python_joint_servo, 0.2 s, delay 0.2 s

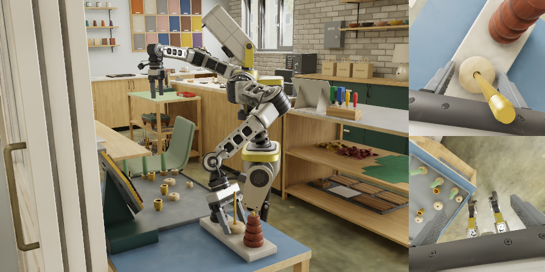R joints 113 13 -93 75 -69 98 -117, 465 -23 1183, 0 0 -100, 0 -100 0, 110. L joints 88 123 -124 92 66 -69 -50, 14 663 865, -37 21 -91, 49 87 0, 73. Torso joints 476. Base. Camera -126 1788 1417, 19 -95 -23, -98 -19 -3
right.servo_j([1.976, 0.226, -1.620, 1.316, -1.198, 1.709, -2.034])
right.gripper.move(0.110)
left.servo_j([1.541, 2.146, -2.171, 1.602, 1.158, -1.200, -0.865])
left.gripper.move(0.073)
torso.move(0.476)
base.move(0.000, 0.000, 0.000)

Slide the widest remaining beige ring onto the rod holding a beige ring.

right.servo_j([1.977, 0.224, -1.619, 1.311, -1.197, 1.712, -2.037])
left.servo_j([1.486, 2.197, -1.996, 1.737, 1.168, -1.349, -0.848])
torso.move(0.474)
